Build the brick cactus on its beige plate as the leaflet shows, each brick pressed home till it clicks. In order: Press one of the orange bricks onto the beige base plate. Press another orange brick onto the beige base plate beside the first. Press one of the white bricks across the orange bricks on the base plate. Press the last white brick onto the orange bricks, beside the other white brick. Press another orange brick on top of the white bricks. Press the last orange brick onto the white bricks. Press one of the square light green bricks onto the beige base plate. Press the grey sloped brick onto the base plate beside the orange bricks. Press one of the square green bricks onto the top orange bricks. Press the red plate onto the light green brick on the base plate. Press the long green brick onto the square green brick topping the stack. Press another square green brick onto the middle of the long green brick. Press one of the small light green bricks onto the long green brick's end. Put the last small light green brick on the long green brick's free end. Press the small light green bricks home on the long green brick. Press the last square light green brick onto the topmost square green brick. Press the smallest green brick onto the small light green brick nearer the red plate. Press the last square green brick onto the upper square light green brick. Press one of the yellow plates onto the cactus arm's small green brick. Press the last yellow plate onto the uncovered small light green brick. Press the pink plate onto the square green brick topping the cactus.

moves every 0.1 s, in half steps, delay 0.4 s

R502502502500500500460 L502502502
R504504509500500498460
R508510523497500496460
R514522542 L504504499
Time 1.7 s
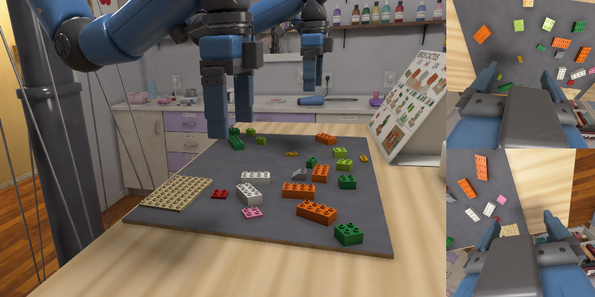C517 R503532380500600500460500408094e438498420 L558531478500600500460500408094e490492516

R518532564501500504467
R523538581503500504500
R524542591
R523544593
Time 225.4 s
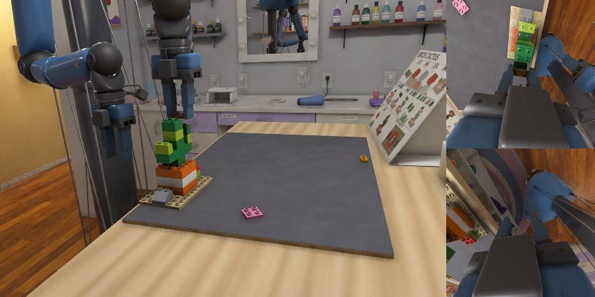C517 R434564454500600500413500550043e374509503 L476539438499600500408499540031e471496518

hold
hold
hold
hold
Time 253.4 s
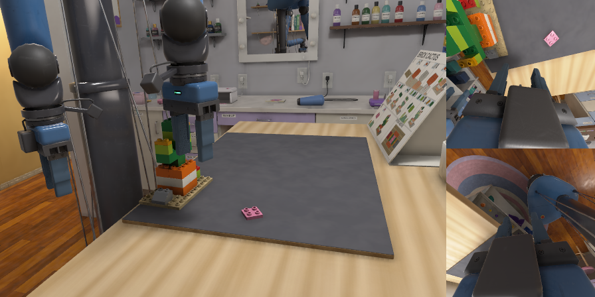C517 R419564406500600500434500575043e386509478 L489551399500600501567501426050e485498478

L559548512498530500500
L551538521498526500500
L536526522500520500500
L523516516500512500500
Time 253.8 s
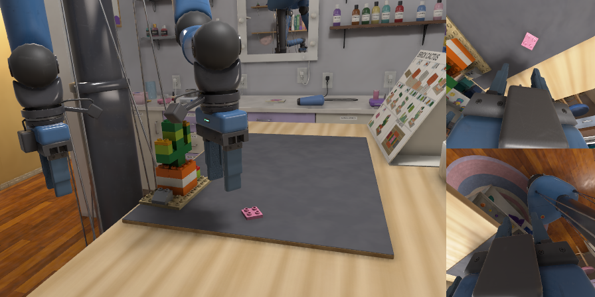C517 R419564406500600500434500575043e386509478 L502563395500600501545501411050e491493472

hold
hold
hold
hold
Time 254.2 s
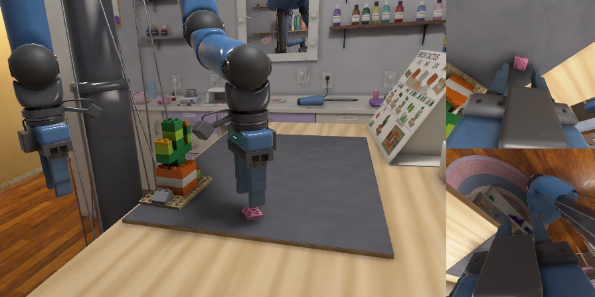C517 R419564406500600500434500575043e386509478 L511569399500600500528500404050e494494475

hold
hold
hold
L501508496500502500500
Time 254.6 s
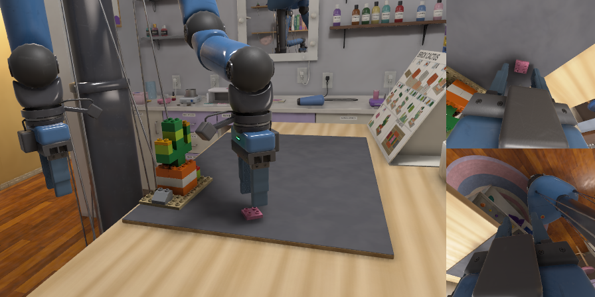C517 R419564406500600500434500575043e386509478 L512570399500600500527500404050e494494475

L499512494
L499512494
L499514494
L499524496
L502534500
L504530499
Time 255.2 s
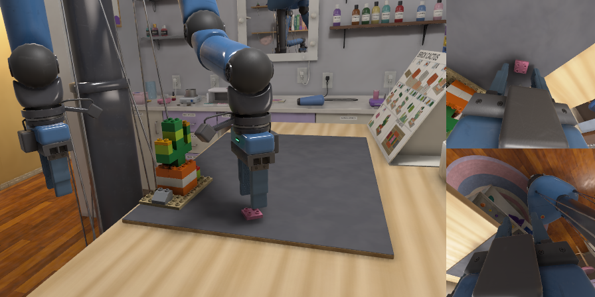C517 R419564406500600500434500575043e386509478 L511571399500600500527500404050e494494474

L504520499
L502512498
L502508498
hold
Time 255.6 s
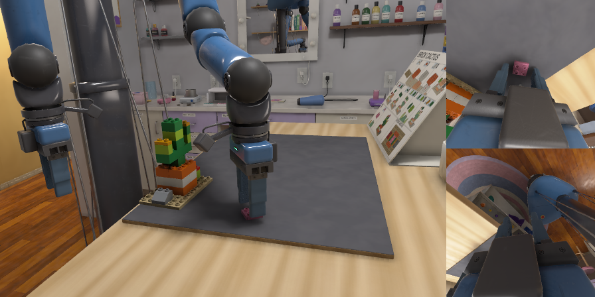C517 R419564406500600500434500575043e386509478 L511575398500600500527500404050e494492472

hold
hold
L504504499500502500460
L504504499500502500460
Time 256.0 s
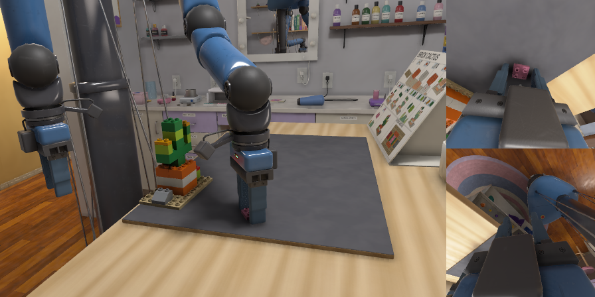C517 R419564406500600500434500575043e386509478 L511578398500600500527500404050e494491471

L504504499500500500460
L502504500500500500460
L502504500500500500469
hold
R497502496500502500500 L500496500
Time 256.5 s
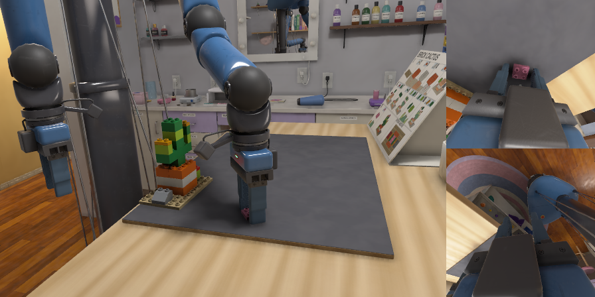C517 R419564406500600500434500575043e386509478 L511578398500600500526500403034e494491471

R486502492500506500500 L492484499500502502500
R480502489500508500500 L476470502500508502500
R480502489500510500500 L461456507500518500500
R487502494500508500500 L451448509502526500500
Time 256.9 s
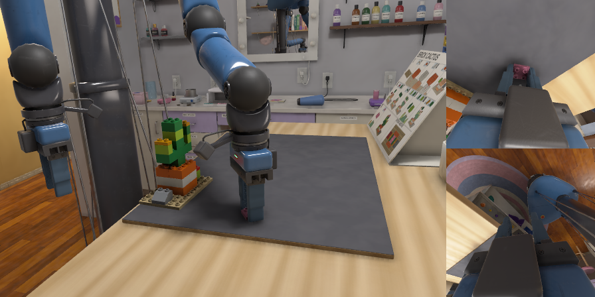C517 R419564406500600500434500575043e386509478 L511577398501600500526500403031e494492472

L441446509502532500500
R504502499 L439452509500532500500
L441464509500530502500
L452476506502524502500
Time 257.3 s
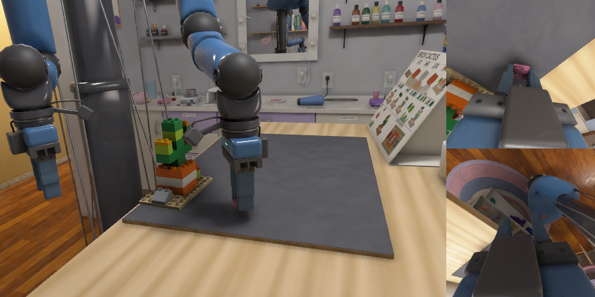C517 R414564404500600500439500579043e388509479 L504569399500600499517499401031e489497477

L468490504502516502500
R504502499 L482498503500508502500
L494502501
hold
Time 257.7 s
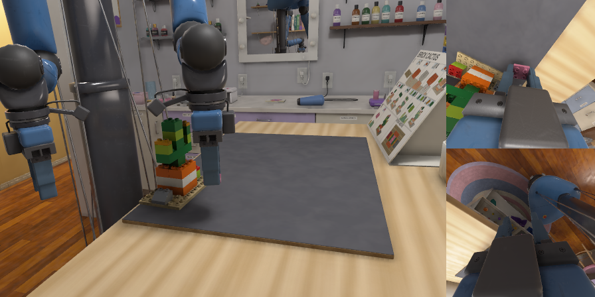C517 R414564404500600500439500580043e388509479 L490559401500600500493500400031e484500481

L504504499500500500500
hold
B497502504
B489509516
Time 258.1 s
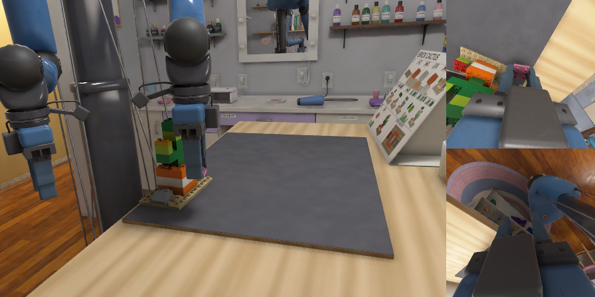C517 R413564404500600500439500580043e388509479 L486557401500600500488500401031e483500482

B479518531
B473523541
B472524541
B477520533
B487511519
